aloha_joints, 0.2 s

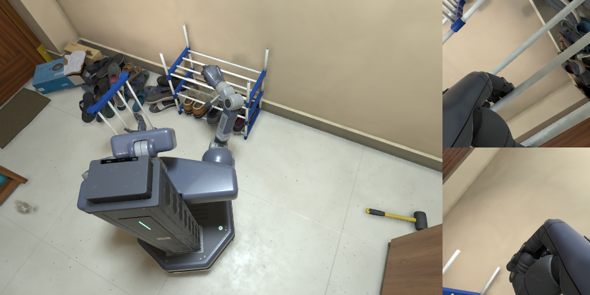R joints 1 47 20 113 44 -80 -25, 558 -171 681, 73 40 -55, 48 26 84, 0, tips 22 44 81, 18 47 124, 6 43 75, -10 40 66, -23 38 60. L joints 58 46 -117 85 -55 -70 24, 571 306 321, 54 84 0, -84 54 0, 80, tips 16 0 125, 21 -97 126, 4 -94 125, -12 -96 122, -28 -94 108. Torso joints 19. Base. Camera -343 -234 1586, 48 1 -88, -8 -100 -5
[1.017, 0.805, -2.035, 1.484, -0.958, -1.217, 0.419, 0.84, 0.016, 0.000, 0.125, 0.021, -0.097, 0.126, 0.004, -0.094, 0.125, -0.012, -0.096, 0.122, -0.028, -0.094, 0.108, 0.013, 0.825, 0.347, 1.975, 0.763, -1.402, -0.442, 0.00, 0.022, 0.044, 0.081, 0.018, 0.047, 0.124, 0.006, 0.043, 0.075, -0.010, 0.040, 0.066, -0.023, 0.038, 0.060, 0.019, 0.000, 0.000, 0.000]

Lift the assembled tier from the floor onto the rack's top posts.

[1.044, 0.850, -1.990, 1.612, -0.875, -1.217, 0.317, 0.68, 0.014, -0.028, 0.124, 0.021, -0.083, 0.127, 0.004, -0.086, 0.125, -0.012, -0.092, 0.122, -0.028, -0.094, 0.107, 0.014, 0.826, 0.347, 1.975, 0.763, -1.403, -0.441, 0.00, 0.022, 0.044, 0.081, 0.017, 0.048, 0.125, 0.006, 0.043, 0.075, -0.010, 0.040, 0.066, -0.022, 0.038, 0.061, 0.019, 0.000, 0.000, 0.000]
